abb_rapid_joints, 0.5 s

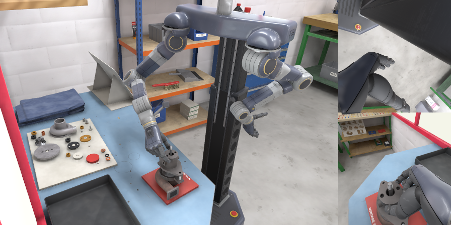R joints 48 42 -97 97 64 -46 21, 396 43 156, -34 48 -81, 83 56 -2, 33, tips 13 13 124, 14 77 125, 6 45 63, -10 43 56, -22 42 51. L joints -17 -63 -17 120 0 -103 0, -147 185 130, -91 39 -14, -2 29 96, 96, tips 15 12 123, 21 -106 124, 4 -106 125, -13 -107 122, -28 -104 102. Torso joints 655. Base. Camera 1070 609 869, -66 -56 -50, -66 75 3
T_ROB_R: MoveAbsJ [47.9,41.9,-96.6,96.7,63.8,-45.6,21.3], vmax, fine, tool0;
T_ROB_R: g_MoveTo 32.9;
T_ROB_R: Set_thumb [13.1,13.0,124.3];
T_ROB_R: Set_index [13.6,77.1,125.2];
T_ROB_R: Set_middle [6.0,44.6,63.1];
T_ROB_R: Set_ring [-10.1,42.6,56.2];
T_ROB_R: Set_little [-22.0,42.0,51.0];
T_ROB_L: MoveAbsJ [-17.2,-62.7,-17.2,120.0,-0.5,-103.0,0.3], vmax, fine, tool0;
T_ROB_L: g_MoveTo 96.0;
T_ROB_L: Set_thumb [15.1,12.0,123.1];
T_ROB_L: Set_index [21.1,-105.7,124.2];
T_ROB_L: Set_middle [4.0,-106.2,125.3];
T_ROB_L: Set_ring [-12.5,-106.9,121.5];
T_ROB_L: Set_little [-28.1,-104.4,102.2];
Set_torso [655.2];
Set_base [0.0,0.0,0.0];

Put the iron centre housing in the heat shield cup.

T_ROB_R: MoveAbsJ [48.9,39.8,-98.5,93.4,64.5,-43.2,17.2], vmax, fine, tool0;
T_ROB_R: g_MoveTo 17.6;
T_ROB_R: Set_thumb [20.5,54.1,112.1];
T_ROB_R: Set_index [20.3,38.5,111.5];
T_ROB_R: Set_middle [6.0,44.7,63.2];
T_ROB_R: Set_ring [-10.4,42.1,55.7];
T_ROB_R: Set_little [-21.6,42.1,51.1];
T_ROB_L: MoveAbsJ [-17.2,-62.6,-17.2,119.7,-0.5,-102.8,0.3], vmax, fine, tool0;
Set_torso [656.2];
